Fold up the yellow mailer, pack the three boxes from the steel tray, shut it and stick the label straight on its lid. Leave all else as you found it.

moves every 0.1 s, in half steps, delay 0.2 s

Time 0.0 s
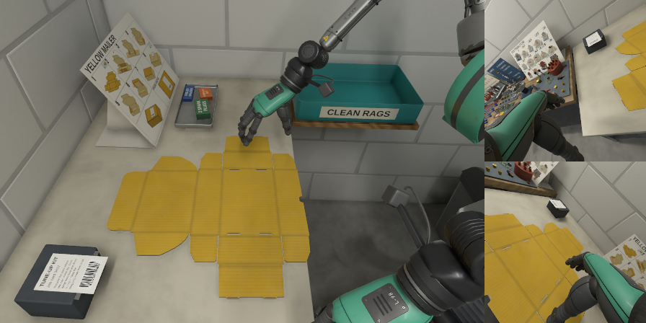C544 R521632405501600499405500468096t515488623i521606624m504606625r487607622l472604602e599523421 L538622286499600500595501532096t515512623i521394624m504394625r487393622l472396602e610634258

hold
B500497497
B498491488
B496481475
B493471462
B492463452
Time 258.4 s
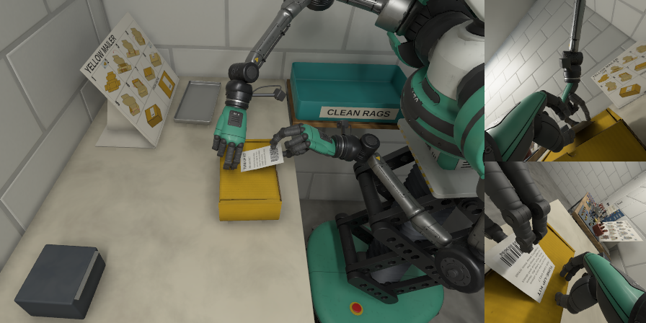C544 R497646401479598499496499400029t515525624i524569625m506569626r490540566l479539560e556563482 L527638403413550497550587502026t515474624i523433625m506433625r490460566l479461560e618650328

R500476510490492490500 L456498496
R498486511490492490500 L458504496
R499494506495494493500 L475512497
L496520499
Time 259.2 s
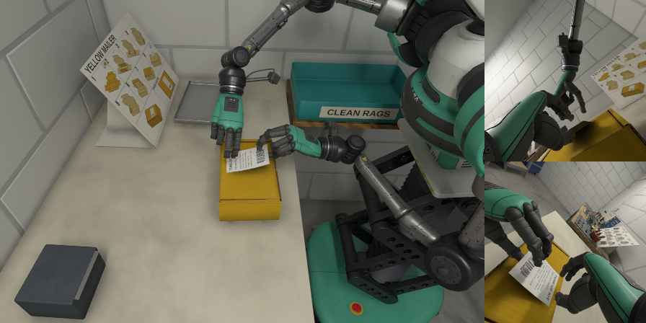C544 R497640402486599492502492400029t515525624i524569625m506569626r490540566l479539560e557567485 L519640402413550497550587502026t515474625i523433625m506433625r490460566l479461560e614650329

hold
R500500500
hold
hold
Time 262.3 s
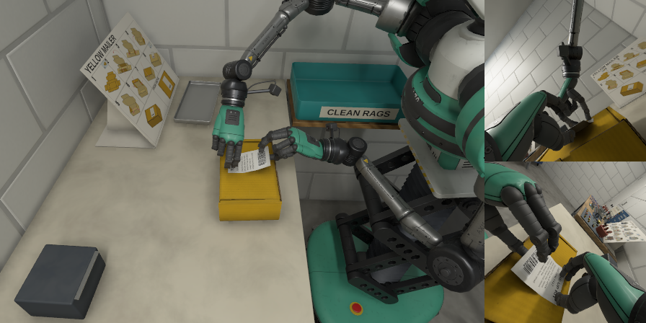C544 R497647402486599499500499400029t515524625i524568625m506569626r490540566l479539560e555567481 L520641402413550497550587502026t515474625i523433625m506433625r490460566l479461560e614650329

Ri500502500
L500502500
L506502501
Ri500502501 L515502501
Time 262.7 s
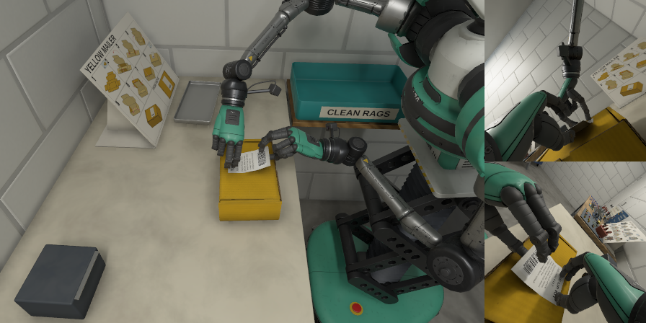C544 R497647402486599499500499400029t515524625i524568625m506569626r490540566l479539560e555568481 L520641402413550497550587502026t515474625i523433625m506433625r490460566l479461560e614650329

L520500500
L525498501
Ri500503501 L531494500
L531492502
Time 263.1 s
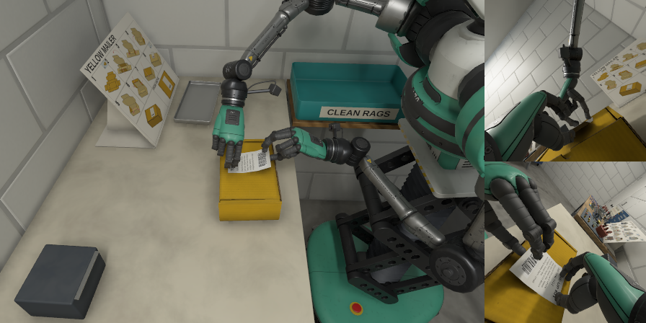C544 R497647402486599499500499400029t515524625i524568625m506569626r490540566l479539560e555568481 L524641402413550497550587502026t515474625i523433625m506433625r490460566l479461560e617650328

L520494500
L506498501
hold
Ri500504500
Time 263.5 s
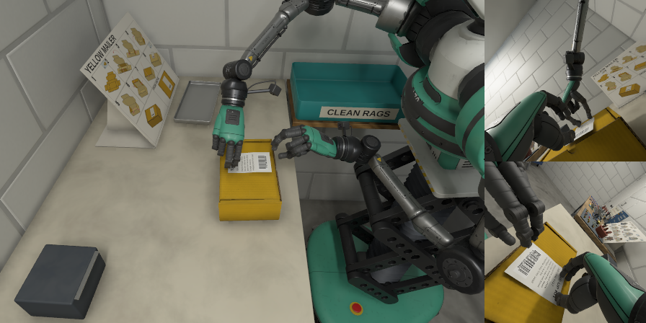C544 R498647402486599498500498400029t515524625i524568625m506569626r490540566l479539560e555568482 L528640402413550497550587501026t515474625i523433625m506433625r490460566l479461560e619650327

hold
hold
Rt501497500
Ri500502501 L496502501
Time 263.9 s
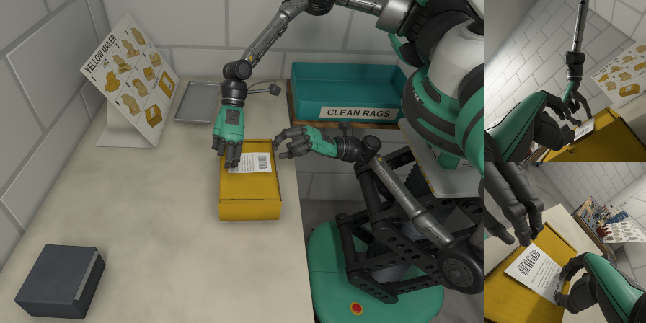C544 R497647402486599499500499400030t515524624i523570625m506569626r490540566l479539560e555568481 L528640402413550497550587501026t515474625i523433625m506433625r490460566l479461560e619650327

hold
hold
R501518504
Ri501503501
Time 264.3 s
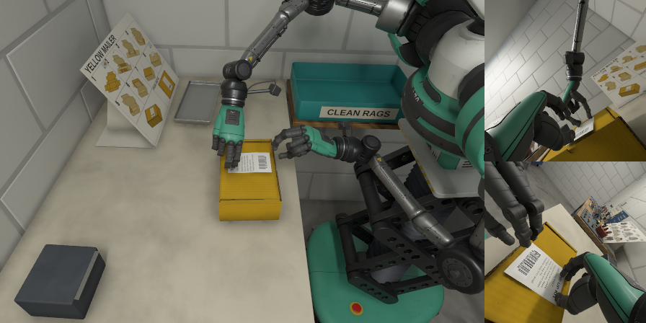C544 R497647402486599498500498400030t515524624i523569625m506569626r490540566l479539560e555568482 L528640402413550497550587502026t515474625i523433625m506433625r490460566l479461560e619650327

hold
R500512502 L493498475
R500500502i501502501 L485490432
R513496502t501498501 L475484395
R533498502t500500501 L473478383e500458396
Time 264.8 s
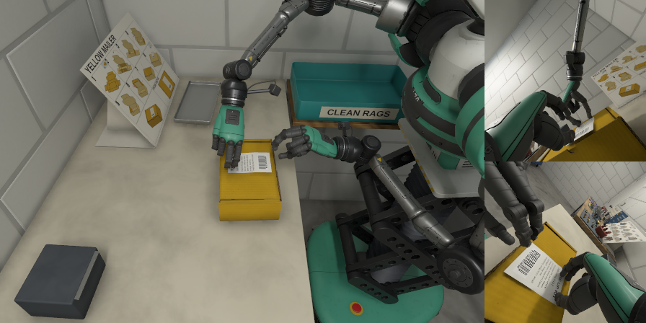C544 R497647402486599498500498400031t515524624i524570626m506569626r490540566l479539560e555568482 L528640399413550497550587501026t515474625i523433625m506433625r490460566l479461560e620648323

R539508501t500502500 L469476384e496450397
R525520501t499502500i500499500 L462472389e492446406
R507524503i500499499 L455470393e489442414
R503524504t500502499i500499499 L449470394
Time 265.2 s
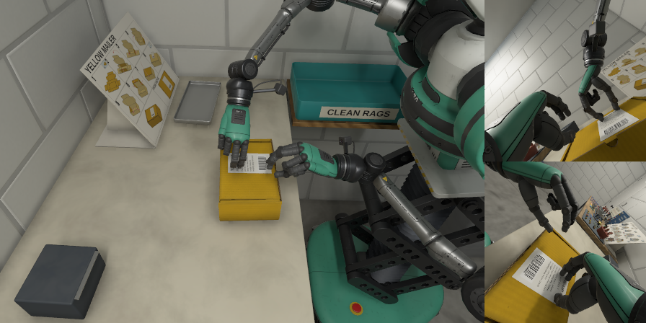C544 R503647402485599498500498400032t516523625i524571626m506569626r490540566l479539560e557565484 L522635377413550497550587501026t515474625i523433625m506433625r490460566l479461560e619639302

R500524502 L451472404
R500524502502498498500i500498500 L456476419
R501516504i500501500m500500499 L469484447
R501506504t501506499i500499500m500498499r500500499l500500499 L485492474
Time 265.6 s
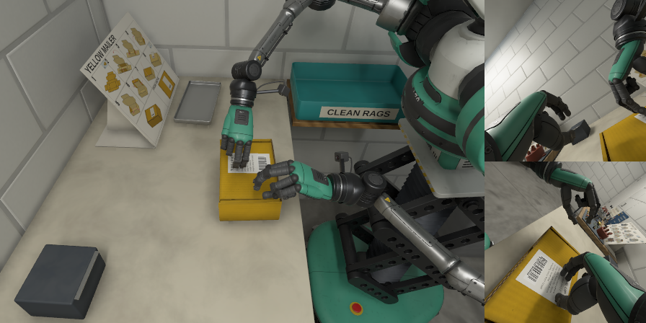C544 R503648402485599498500498400032t514522624i524571625m506569626r490540566l479539560e557565484 L513629357413550498550587501026t515474625i523433625m506433625r490460566l479461560e617627288

R513500504t502510498i500496499m500496498r500500497l500500497 L495498493
R533498502t502511498i500495499m500495498l501500497
R539504503m500496499r500500497l501501497
R525516501t500493502i500501501m500504501r500500502l500500502
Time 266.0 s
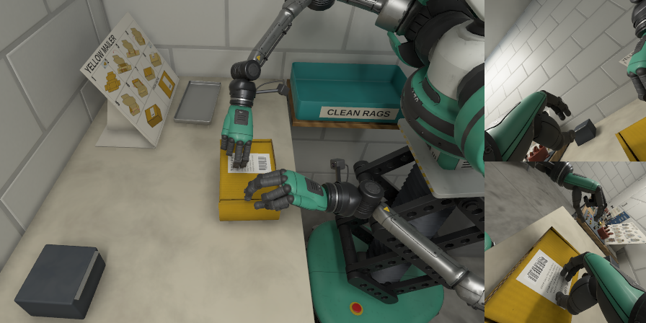C544 R504648403486599499500499400023t515529623i523569624m506566624r490540564l478539558e557564485 L510628351413550497550587501026t515474625i523433625m506433625r490460566l479461560e617624286

R506520501r500500502l500500502
R500520500l500499502
Rt499491502i501505502r500500502l500500501
Rt499490502i502507502l500500501
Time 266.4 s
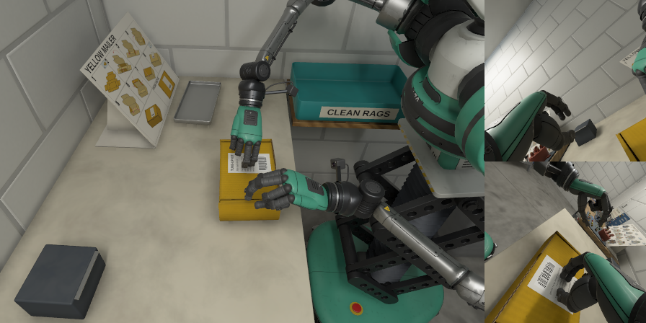C544 R509648402485599498500498400020t515531623i523564624m506569625r490540565l479539558e558563486 L510627351413550497550587501026t515474625i523433625m506433625r490460566l479461560e617624286

R501514504t499489502i502508502
R501504504t499488503i502509503
R513498504t499487503i502510503
R533498504t500490502i502509502
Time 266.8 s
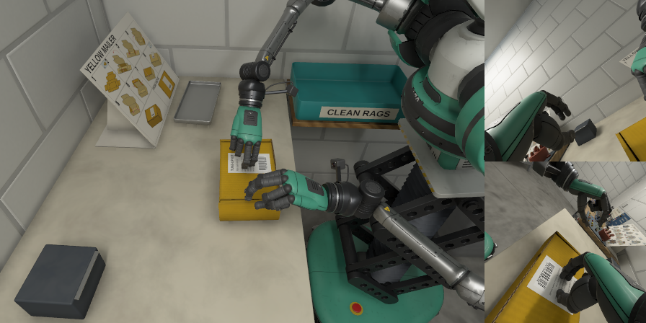C544 R509648402486599499500499400027t515526624i524566625m506569625r490540566l479539559e558563486 L510628352413550497550587501026t515474625i523433625m506433625r490460566l479461560e617624286

R539506503t500497500
R525520501t501504499
R508524500t501507499i500501500
R504524501i500501500
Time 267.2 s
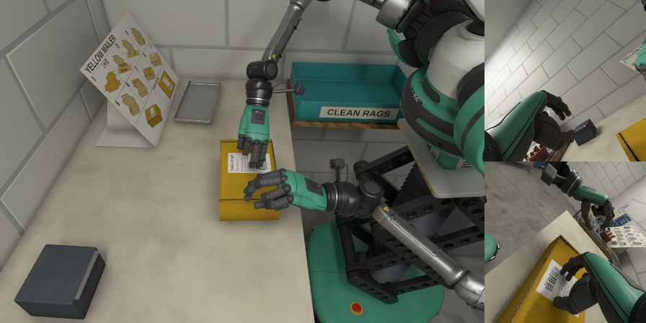C544 R514648403485599498500498400038t515518625i525573626m506569625r490540566l479539559e560560488 L510627352413550497550587501026t515474625i523433625m506433625r490460566l479461560e617624286

Rt501508499i500499500
R502524502t501509499
R502518502t502510499i501498500
R502506502t502511498i501497500
R515500501t503512498i501496500
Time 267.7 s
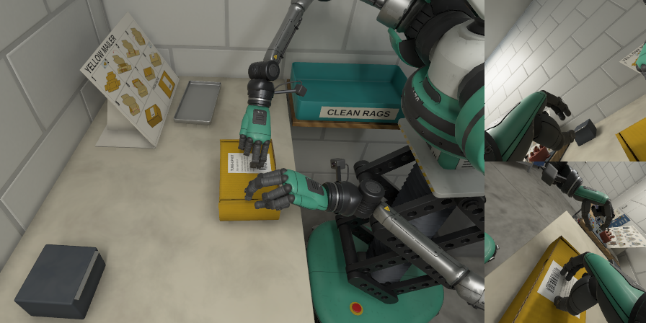C544 R514648403485599498500498400038t514518625i524574626m506569625r490540566l479539559e560560488 L510628352413550497550587501026t515474625i523433625m506433625r490460566l479461560e617624286

R535500499t503512498i500495500
R539506501t501500500i500497499
R525518501t499496501
R509522502t499495501i500499499
